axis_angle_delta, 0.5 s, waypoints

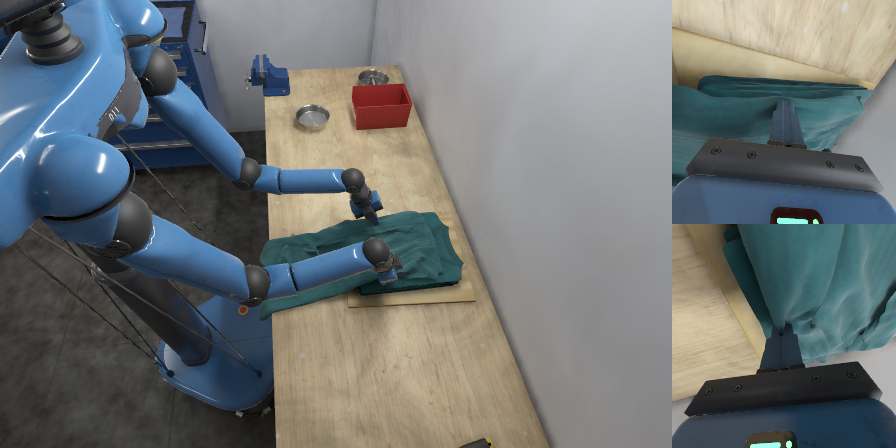R 649 -108 968, 37 17 -91, -2 98 17, 4. L 645 109 952, 41 -4 -91, 91 4 41, 0. Base. Camera 373 -624 1991, 11 57 -81, 99 -14 3

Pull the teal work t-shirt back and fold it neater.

right position: 0.0 -0.5 -0.2; rotation: -0.22 0.06 -0.97 0.1; gripper: 0.3
left position: 0.0 0.0 -0.1; rotation: 0.13 0.58 -0.81 0.1
base: 0.0 0.0 0.0
